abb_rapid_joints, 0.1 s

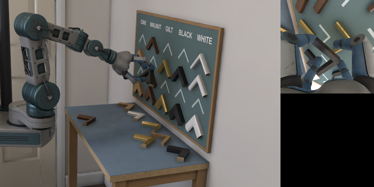R joints 57 -97 -16 133 20 0 55, 569 60 265, 86 27 -43, 50 -59 64, 84, tips 0 -50 157, 32 0 154, 0 53 158, -33 0 154. Torso joints 461. Base. Camera 406 -1628 641, 9 96 -27, 100 -7 5
MoveAbsJ [56.8,-96.7,-15.7,132.9,20.2,0.1,55.2], vmax, fine, tool0;
g_MoveTo 84.3;
Set_thumb [0.0,-50.5,157.4];
Set_index [32.4,0.0,154.0];
Set_middle [0.0,52.8,157.7];
Set_ring [-32.7,0.0,154.1];
Set_torso [461.4];
Set_base [0.0,0.0,0.0];

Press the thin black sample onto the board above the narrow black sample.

MoveAbsJ [61.0,-87.0,-13.6,130.9,8.3,-9.5,49.1], vmax, fine, tool0;
g_MoveTo 69.8;
Set_thumb [0.0,-37.4,155.3];
Set_index [31.8,0.0,154.2];
Set_middle [0.0,32.8,153.7];
Set_ring [-32.4,0.0,154.0];
Set_base [0.1,0.0,0.0];
